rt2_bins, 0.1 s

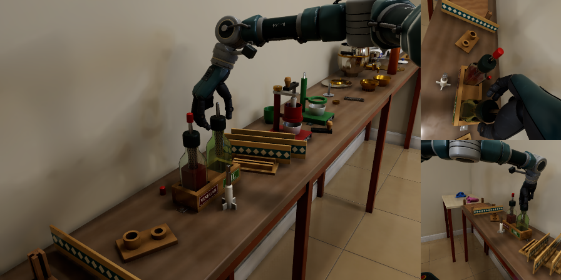R 417 -612 190, -19 -11 -98, 83 51 -22, 50, tips 15 14 124, 24 79 125, 6 79 125, -10 40 66, -22 39 58. Base. Camera 320 278 533, 12 -90 -41, -99 -11 -4

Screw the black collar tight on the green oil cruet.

0 128 129 128 128 127 172 121 128 128 128 128 128 128 128 128 128 128 128 128 128 128 128 128 128 128
